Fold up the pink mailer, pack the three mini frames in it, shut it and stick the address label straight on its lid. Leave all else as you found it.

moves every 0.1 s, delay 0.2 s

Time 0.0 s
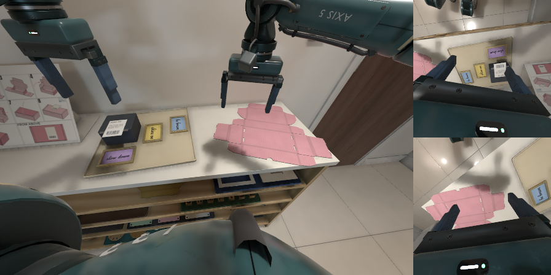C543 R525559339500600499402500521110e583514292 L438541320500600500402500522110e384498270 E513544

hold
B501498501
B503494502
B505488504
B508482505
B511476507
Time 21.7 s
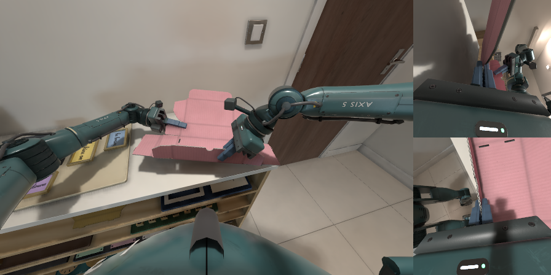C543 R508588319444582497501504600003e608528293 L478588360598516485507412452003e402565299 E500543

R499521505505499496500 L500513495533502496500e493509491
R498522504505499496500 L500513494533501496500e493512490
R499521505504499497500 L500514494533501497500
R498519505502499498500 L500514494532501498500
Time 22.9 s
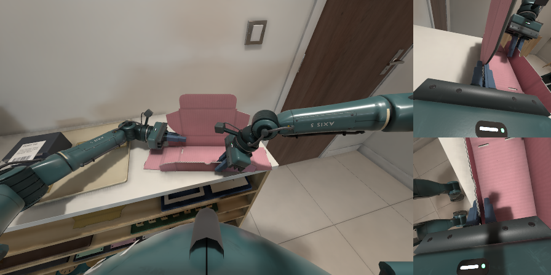C543 R508607324451587502500498600012e602533300 L478599356599516499500498400003e395576289 E500543

hold
R502499500500500500513
R509490500499500502500
R517479500499500504514
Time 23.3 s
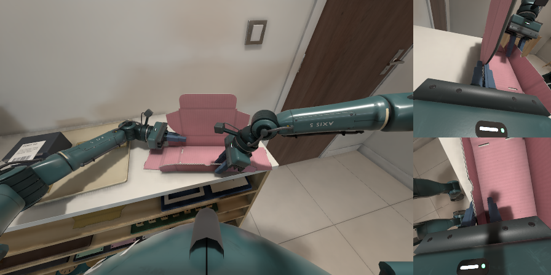C543 R508607323451587501499498600029e601533300 L478599356599515499499498400003e395576289 E500543

R527474503499501507500
R535476507499501509509
R541482514499501510500
R542488521499503510500
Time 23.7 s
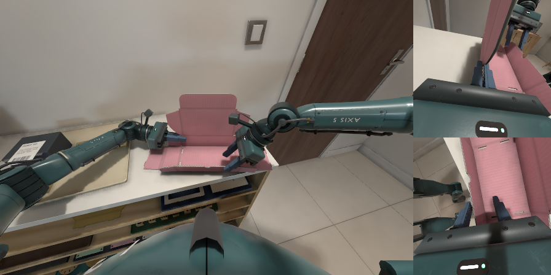C543 R516598324445583501500499600052e610533293 L478599356599516499499498400003e395576289 E500543

R537497531500506510500
R530504539500510509500e508509489
R520512542500513506500
R511517540501514504500
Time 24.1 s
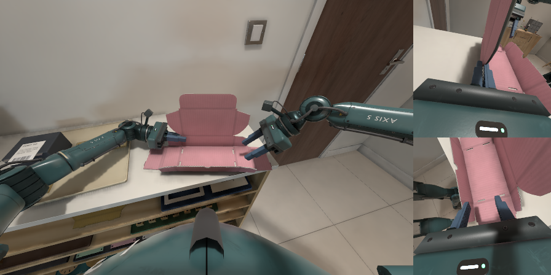C543 R531594332435576504505500600056e621539280 L478599356599516499499498400003e395576289 E500543

R503522530501511502500
R499522521500508501500
R498517510
hold
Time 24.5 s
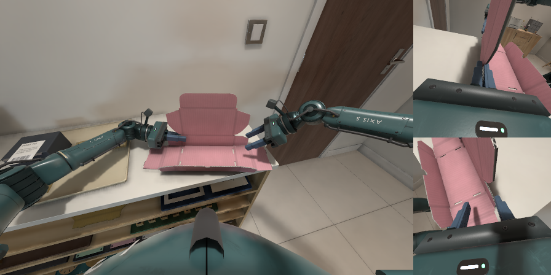C543 R536600349431570518524499597056e620542282 L478598356599516499499498400003e395576289 E500543

R500515497497500498500
L501506500501500500500
hold
R500512496
